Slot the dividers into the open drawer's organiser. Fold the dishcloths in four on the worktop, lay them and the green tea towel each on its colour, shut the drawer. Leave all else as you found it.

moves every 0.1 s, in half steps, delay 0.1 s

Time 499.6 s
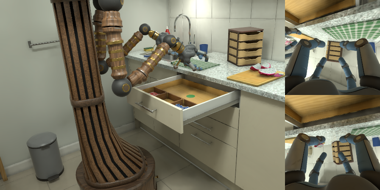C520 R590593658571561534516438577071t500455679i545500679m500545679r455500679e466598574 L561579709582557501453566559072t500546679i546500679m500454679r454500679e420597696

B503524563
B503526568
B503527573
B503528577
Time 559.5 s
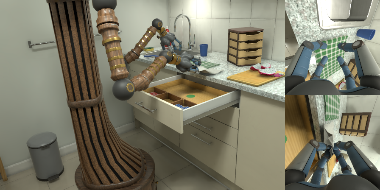C520 R587597656578539549561435454008t500485676i511500674m502512675r488498675e472589539 L563591757549582530512460591055t500537679i537500679m500462679r462500679e453598706

R483460485496500509500t500511494i485500491m498483490r516502490e485510521
R483460485496500509500t500512493i484500490m498482489r517502489e491508518
R485462484494500508500t500515491i480500487m498478486r522503486e491510523
R483462485494500508500t500514491i481500487m498479486r521503486e488514533
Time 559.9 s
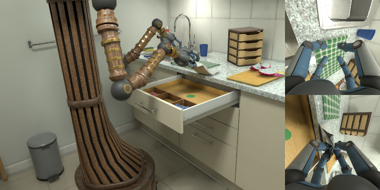C520 R583590653575546547565437457007t500485676i511500674m502512675r488497675e469591542 L563591757549582530512460591055t500537679i537500679m500462679r462500679e453598706

R485460484494500508500t500515491i480500487m498478486r521503486e494514535
R488460486494502508500t500517489i476500483m498474482r525503482e501512536
R489460487494502508500t500520486i472500479m498471478r529503478e505512544
R493460490496500509500t500523484i469500476m498468475r532503475e496518566
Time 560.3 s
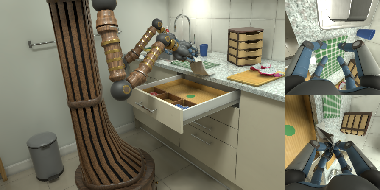C520 R580580649572553545569440460006t500485676i510500674m503511675r489497675e468594551 L563591757549582530512460591055t500537679i537500679m500462679r462500679e453598706

R494458491495500506500t500518488i475500482m497474481r526503481e489524593
R497454490495502506500t500517489i476500483m497475482r524503482e491522607
R498454493495502506500t500520487i472500480m497471479r528503479
R499456494495500506500t500523484i469500476m497468475r531503475
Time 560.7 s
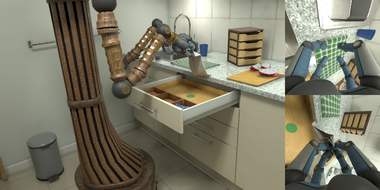C520 R579572647569558543572443461006t500485676i510500674m503511675r490497675e467597565 L563591757549582530512460591055t500537679i537500679m500462679r462500679e453598706

R499456494496500505500t500524483i467500474m497466473r533503473
R498454493496502505500e498490648
R500460493495502506500e513482628
R503470492495502506500e519480599
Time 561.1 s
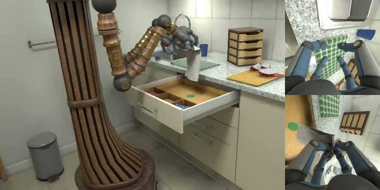C520 R579563646566562542575445463006t500485676i510500674m503511675r490497675e466598594 L563591757549582530512460591055t500537679i537500679m500462679r462500679e453598706

R505486496495502506500e518482570
R510498500496502505500t500522485i470500477m497469476r530503476
R518508506496500505500t500517489i477500484m497476483r523503483
R523516509496500505500t500511493i484500490m497483490r516503490
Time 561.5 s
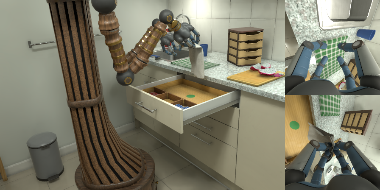C520 R581561646564566540577447464006t500485676i510500674m503511675r490497675e469594610 L563591757549582530512460591055t500537679i537500679m500462679r462500679e453598706

R525518513498502503500t500509495i488500493m497486492r513503492
R523520512498502503500
R520520510i487500492
R517518507499500502500
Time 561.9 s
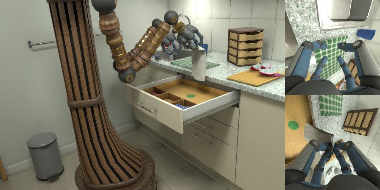C520 R587566649562569538579449465008t500485677i511500675m503512676r489497676e471592616 L563591757549582530512460591055t500537679i537500679m500462679r462500679e453598706

R511516505
R508510503
R503504500500500500500
hold
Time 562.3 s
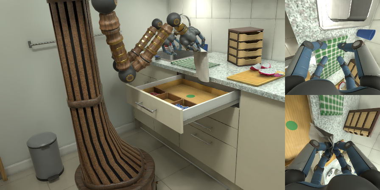C520 R590569651561570538579449466008t500485677i511500675m503512676r489497676e472592617 L563591757549582530512460591055t500537679i537500679m500462679r462500679e453598706

hold
hold
hold
R498498496
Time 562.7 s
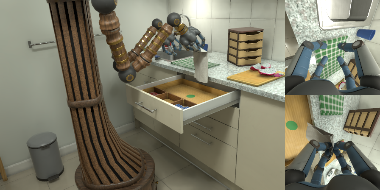C520 R590569651561570538579449466008t500485677i511500675m503512676r489497676e472592617 L563591757549582530512460591055t500537679i537500679m500462679r462500679e453598706

hold
hold
hold
hold
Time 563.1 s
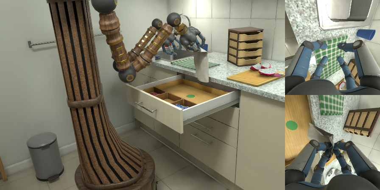C520 R590569651561570538579449466008t500485677i511500675m503512676r489497676e472592616 L563591757549582530512460591055t500537679i537500679m500462679r462500679e453598706

hold
hold
hold
hold
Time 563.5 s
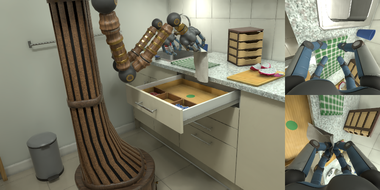C520 R590569651561570538579449466008t500485677i511500675m503512676r489497676e472592616 L563591757549582530512460591055t500537679i537500679m500462679r462500679e453598706

hold
hold
hold
hold
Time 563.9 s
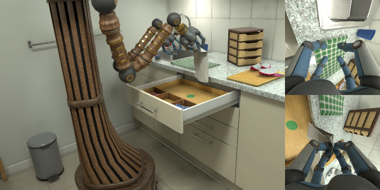C520 R590569651561570538579449466008t500485677i511500675m503512676r489497676e472592616 L563591757549582530512460591055t500537679i537500679m500462679r462500679e453598706

hold
R501500498
R503502500
R508504503499500502500
R511506505
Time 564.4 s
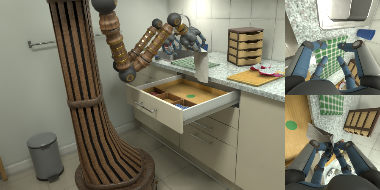C520 R590569651561570538579449466008t500485677i511500675m503512676r489497676e472592617 L563591757549582530512460591055t500537679i537500679m500462679r462500679e453598706

R517510510498500503500
R522512511498500503500
R525512513498500503500
R525514513498500503500
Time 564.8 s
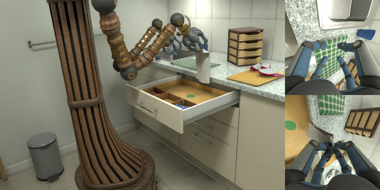C520 R595572653559572537580451466008t500485677i511500675m503512676r489497676e475590621 L563591757549582530512460591055t500537679i537500679m500462679r462500679e453598706

R525514513498500503500
R527514515498500503500e516482532
R525512516498500503500
R527512515498500503500t500511494i485500491m497483490r516503490
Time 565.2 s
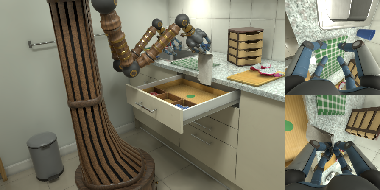C520 R601575657557574536582453468008t500485677i511500675m503512676r489497676e478587627 L563591757549582530512460591055t500537679i537500679m500462679r462500679e453598706

R527512515498500503500m497484491r515503491
R527512515498500503500t500510494i487500492m497485491r514503491
R527512515498500503500i486500492
R525512516498500503500m498485491
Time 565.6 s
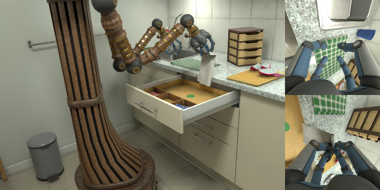C520 R607578660554577534583455469007t500485677i511500675m502512676r489497676e482583632 L563591757549582530512460591055t500537679i537500679m500462679r462500679e453598706

R525510516498500503500
R527510515498500503500
R525510516498500503500t500512493i484500490m498483489r517503489
R525512516498502503500t500510494i486500492m498485491r515503491
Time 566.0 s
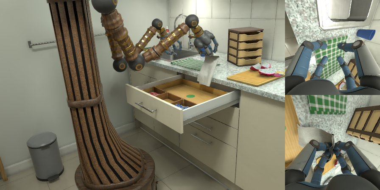C520 R613581664552579533585457470008t500485677i511500675m502512676r489497676e487579637 L563591757549582530512460591055t500537679i537500679m500462679r462500679e453598706

R525510516498502503500t500512493i484500490m498483489r517503489
R527510515498500503500
R527508515t500511494i485500491m498484490r516503490e523476522
R524508515499500502500t500510494i486500492m498485491r515503491e520478520
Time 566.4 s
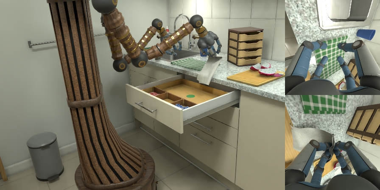C520 R620585669549581530586459471007t500485677i511500675m502512676r489497676e493574642 L563591757549582530512460591055t500537679i537500679m500462679r462500679e453598706

R519506511499500502500t500513492i482500488m498481488r519503488
R512504507499500502500i483500489r518503488
R508502506499500502500t500510494i486500492m497485491r515503491
R503500502
